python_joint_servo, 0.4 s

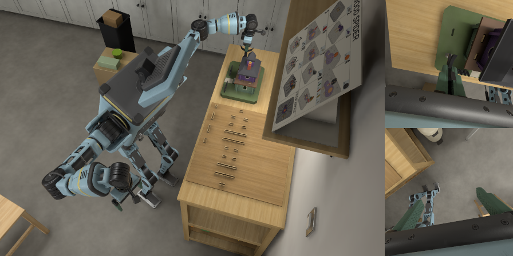R joints 168 77 -113 111 -67 114 -144, 358 -430 384, 1 1 -100, 0 -100 -1, 110. L joints 111 108 -84 68 89 -95 -19, 199 793 197, 0 -1 -100, 34 -94 1, 6. Torso joints 441. Base. Camera 872 -675 1634, -34 44 -83, 80 60 -1
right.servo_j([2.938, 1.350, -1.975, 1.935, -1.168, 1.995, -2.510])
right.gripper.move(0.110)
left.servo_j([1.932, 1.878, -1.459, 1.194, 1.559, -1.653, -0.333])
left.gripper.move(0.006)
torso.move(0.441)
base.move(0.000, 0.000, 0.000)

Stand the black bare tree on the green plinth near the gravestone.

right.servo_j([2.938, 1.351, -1.974, 1.935, -1.168, 1.996, -2.510])
left.servo_j([1.862, 1.675, -1.593, 0.950, 1.653, -1.472, -0.378])
left.gripper.move(0.000)
